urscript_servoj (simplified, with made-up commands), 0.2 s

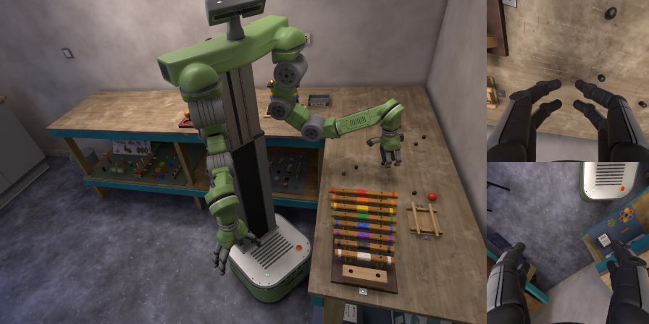R joints 28 -35 90 64 105 165 -13, 387 -361 145, 0 0 -100, 0 100 0, 126, tips 18 -74 147, 18 74 147, -18 74 147, -18 -74 147. L joints 29 -17 59 75 123 141 55, 438 406 85, 10 10 -99, -76 65 -1, 20, tips 18 18 146, 18 -18 146, -18 -17 145, -18 17 146. Torso joints 743. Base. Camera 906 -571 955, -68 39 -62, 60 79 -15
right: servoj([0.4917, -0.6164, 1.5705, 1.1106, 1.8287, 2.8800, -0.2344])
right: rq_move(0)
right: set_thumb([0.018, -0.074, 0.147])
right: set_index([0.018, 0.074, 0.147])
right: set_middle([-0.018, 0.074, 0.147])
right: set_ring([-0.018, -0.074, 0.147])
left: servoj([0.5028, -0.2887, 1.0211, 1.3140, 2.1426, 2.4594, 0.9542])
left: rq_move(215)
left: set_thumb([0.018, 0.018, 0.146])
left: set_index([0.018, -0.018, 0.146])
left: set_middle([-0.018, -0.017, 0.145])
left: set_ring([-0.018, 0.017, 0.146])
set_torso([0.743])
set_base([0.000, 0.000, 0.0000])

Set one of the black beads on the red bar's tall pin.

right: servoj([0.4909, -0.6159, 1.5703, 1.1102, 1.8280, 2.8798, -0.2338])
left: servoj([0.6114, -0.1941, 0.9257, 1.3036, 2.2111, 2.3449, 0.9882])
left: rq_move(205)
left: set_thumb([0.019, 0.020, 0.146])
left: set_index([0.018, -0.020, 0.146])
left: set_middle([-0.018, -0.020, 0.146])
left: set_ring([-0.018, 0.020, 0.146])
